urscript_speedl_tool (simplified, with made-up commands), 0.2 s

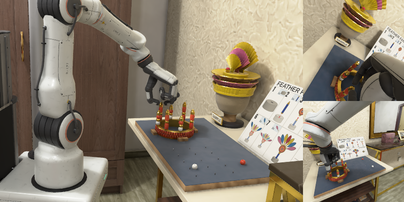R 68 404 1367, 0 100 -1, 99 0 11, 5, tips 24 47 155, 25 86 157, 9 61 105, -14 57 94, -30 56 84. Camera 527, 2 27 96, 100 -6 0

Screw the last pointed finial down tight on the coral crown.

speedl(in_tool([0.000, 0.000, 0.000, 0.00, 0.00, 0.00]), a=5)
rq_move(248)
set_thumb([0.000, 0.010, 0.000])
set_index([0.000, -0.009, 0.000])
set_middle([0.000, 0.000, 0.000])
set_ring([0.000, 0.000, 0.000])
set_little([0.000, 0.000, 0.000])
